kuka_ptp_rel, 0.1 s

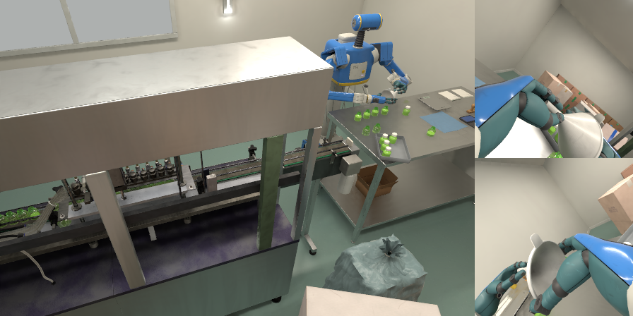R joints 35 56 -38 108 132 -22 19, 555 -40 1129, -21 97 -9, 97 22 6, 96, tips 15 -16 120, 21 107 122, 4 100 125. L joints 23 45 -33 138 -5 -52 137, 535 42 1155, 49 -87 -10, -87 -48 -6, 7, tips 15 -34 124, 23 -53 125, 6 -60 125. Torso joints 653. Base. Camera 2154 -1718 2236, -73 25 -63, 32 95 0

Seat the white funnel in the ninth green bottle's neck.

R: GRIP(90.1)
L: GRIP(12.5)
L: SET_thumb({thumb_x 0.2, thumb_y 2.4, thumb_z 0.0})
L: SET_index({index_x 0.1, index_y -2.2, index_z 0.2})
L: SET_middle({middle_x 0.1, middle_y -2.2, middle_z 0.0})
